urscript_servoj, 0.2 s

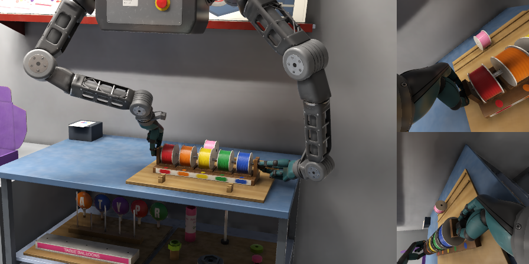R joints -28 49 -34 57 -8 68 136, 139 -354 74, 0 100 -1, 84 -1 -54, 16, tips 15 32 123, 24 63 125, 6 64 124, -10 43 56. L joints -28 26 -61 111 -51 -66 82, 137 48 78, 0 1 -100, -100 -2 0, 10, tips 14 -28 124, 15 -62 125, 7 -45 63, -10 -43 55. Torso joints 594. Base. Camera -1411 -597 544, 93 29 -23, 30 -95 3
servoj([-0.4812, 0.8636, -0.5959, 0.9908, -0.1348, 1.1911, 2.3678]) # right
rq_move(212) # right
set_thumb([0.015, 0.032, 0.123]) # right
set_index([0.024, 0.063, 0.125]) # right
set_middle([0.006, 0.064, 0.124]) # right
set_ring([-0.010, 0.043, 0.056]) # right
servoj([-0.4875, 0.4624, -1.0707, 1.9290, -0.8966, -1.1445, 1.4242]) # left
rq_move(228) # left
set_thumb([0.014, -0.028, 0.124]) # left
set_index([0.015, -0.062, 0.125]) # left
set_middle([0.007, -0.045, 0.063]) # left
set_ring([-0.010, -0.043, 0.055]) # left
set_torso([0.594])
set_base([0.000, 0.000, 0.0000])

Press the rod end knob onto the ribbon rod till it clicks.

servoj([-0.4890, 0.8600, -0.5961, 1.0166, -0.1368, 1.1733, 2.3651]) # right
rq_move(252) # right
set_thumb([0.018, 0.061, 0.111]) # right
set_index([0.021, 0.049, 0.120]) # right
set_middle([0.006, 0.049, 0.118]) # right
set_ring([-0.010, 0.042, 0.056]) # right
servoj([-0.4846, 0.4424, -1.0790, 1.9198, -0.9012, -1.1440, 1.4200]) # left
rq_move(255) # left
set_thumb([0.020, -0.060, 0.111]) # left
set_index([0.021, -0.030, 0.110]) # left
set_ring([-0.010, -0.042, 0.056]) # left
